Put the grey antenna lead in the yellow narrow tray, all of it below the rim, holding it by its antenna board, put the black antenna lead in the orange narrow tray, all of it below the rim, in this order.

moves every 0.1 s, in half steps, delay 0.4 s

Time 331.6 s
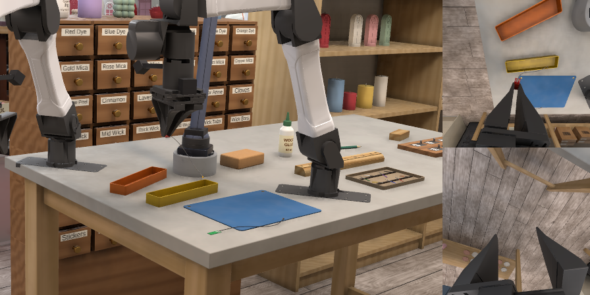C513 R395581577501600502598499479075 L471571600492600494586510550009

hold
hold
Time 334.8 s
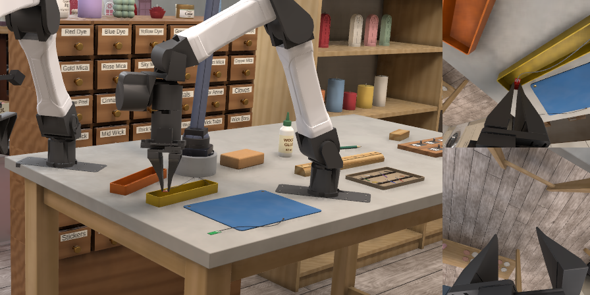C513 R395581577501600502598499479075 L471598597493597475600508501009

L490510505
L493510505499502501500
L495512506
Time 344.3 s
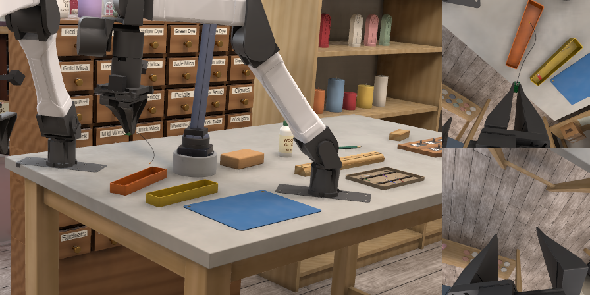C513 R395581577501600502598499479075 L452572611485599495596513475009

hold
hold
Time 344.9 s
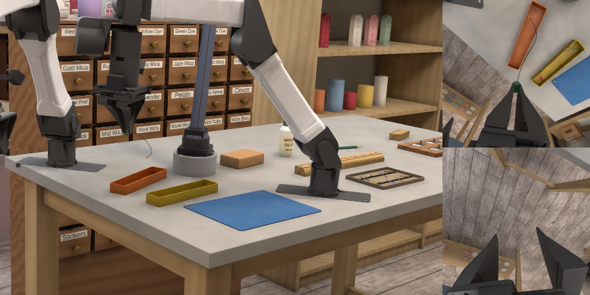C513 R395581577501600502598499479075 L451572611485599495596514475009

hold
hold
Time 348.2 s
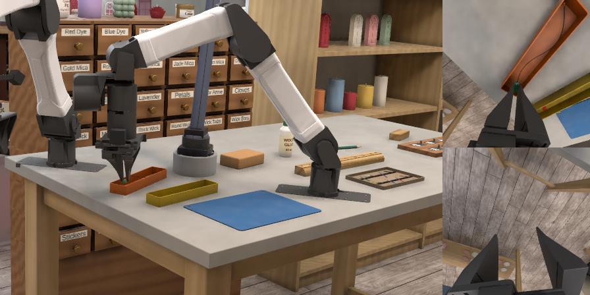C513 R395581577501600502598499479075 L449599616491599496599509496009

L497512500
hold
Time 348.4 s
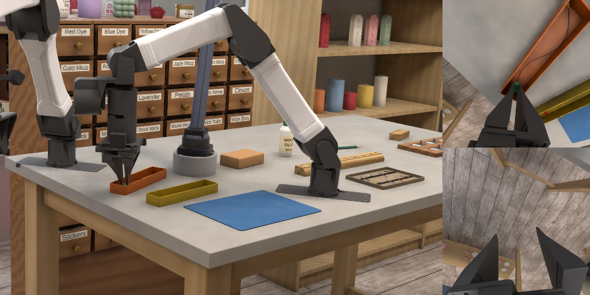C513 R395581577501600502598499479075 L448601617490599496599510496009

L499510499
hold
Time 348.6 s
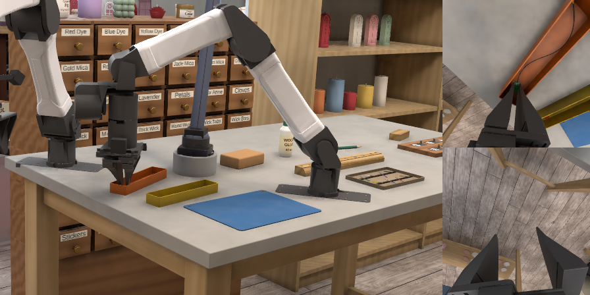C513 R395581577501600502598499479075 L448603617490599496599510496009

L499512501500500500505
hold
L497510503
L499502501
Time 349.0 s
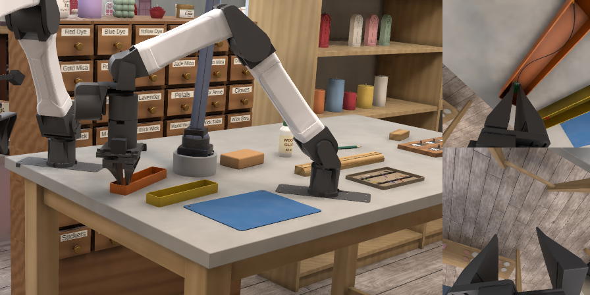C513 R395581577501600502598499479075 L448603617489599496599511496009

L499490499
L497472500
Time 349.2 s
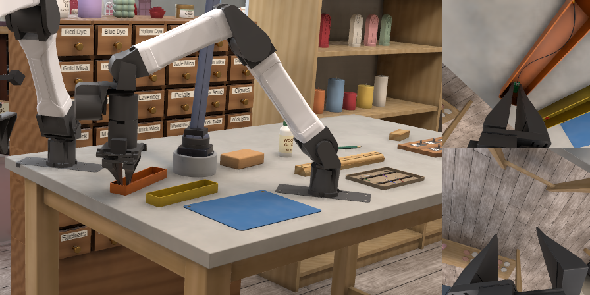C513 R395581577501600502598499479075 L448603617489599496599511496014

L497454497
L503436508501500499500
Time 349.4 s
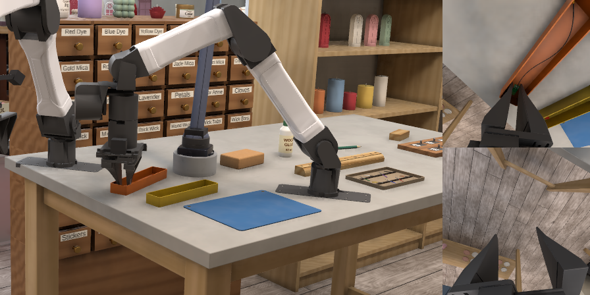C513 R395581577501600502598499479075 L448603617489599496599511496014

L514424520503500494516
L529416534504500493500
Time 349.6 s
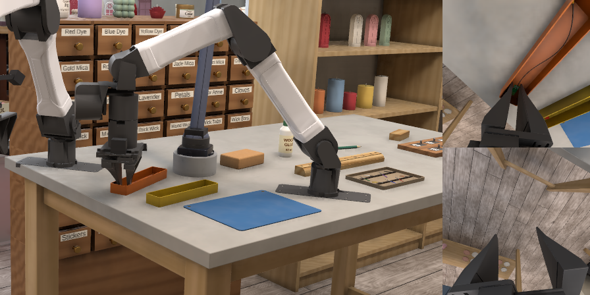C513 R395581577501600502598499479075 L449602617490599496599510496014

L542418549504500493540
L547426555503500494540
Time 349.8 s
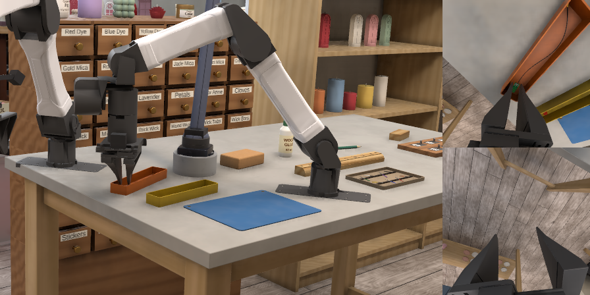C513 R395581577501600502598499479075 L449599617490599496599510496014

L544438550501498496523
L535458536503498497500
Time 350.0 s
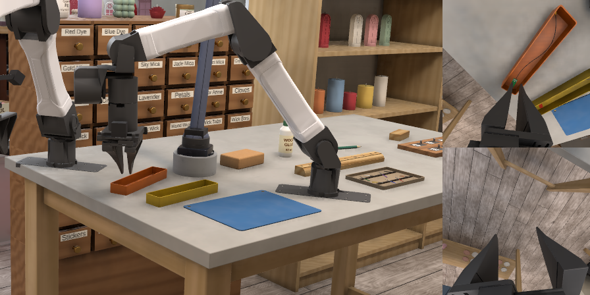C513 R395581577501600502598499479075 L450593618493600497600507496018

L525474523
L513488512
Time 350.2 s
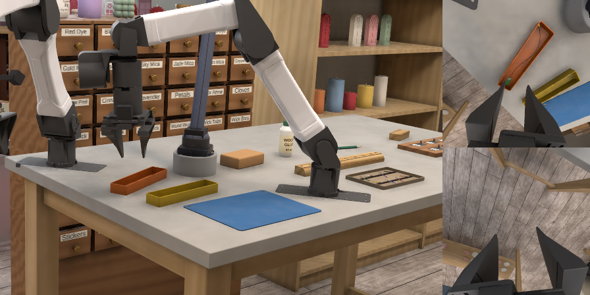C513 R395581577501600502598499479075 L454585623496600499600504496052

hold
L504496504
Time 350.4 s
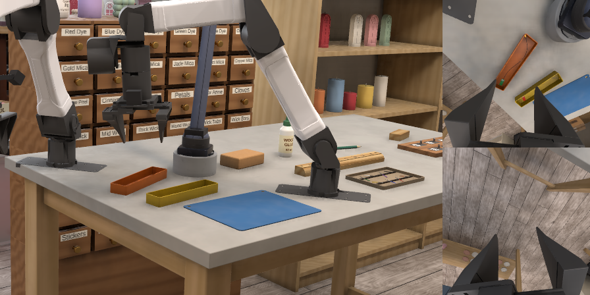C513 R395581577501600502598499479075 L458579628497600499600503496075

hold
hold
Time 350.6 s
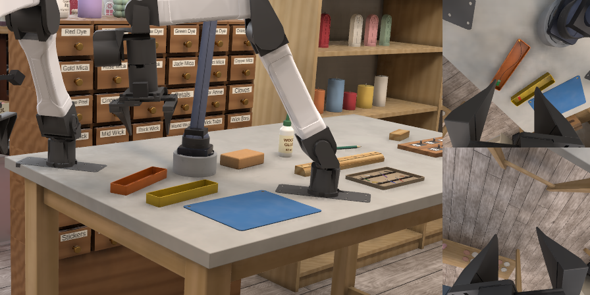C513 R395581577501600502598499479075 L460576630498600500600502497075

hold
hold
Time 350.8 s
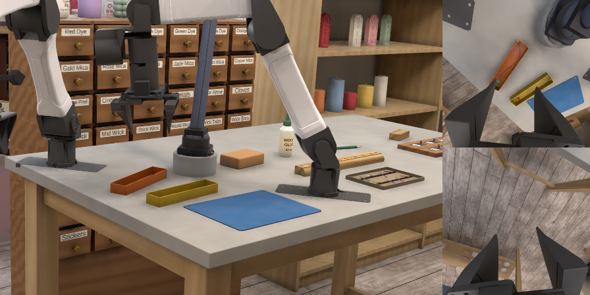C513 R395581577501600502598499479075 L461576631498600500600502497075

hold
hold
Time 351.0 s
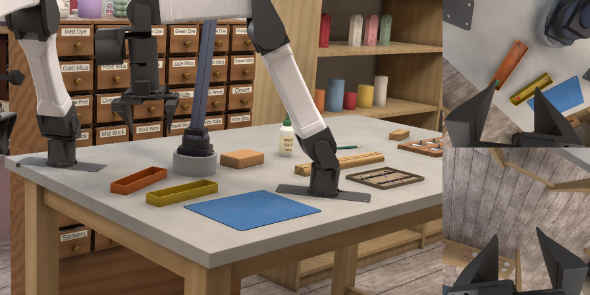C513 R395581577501600502598499479075 L461576631498600500600502497075

hold
hold
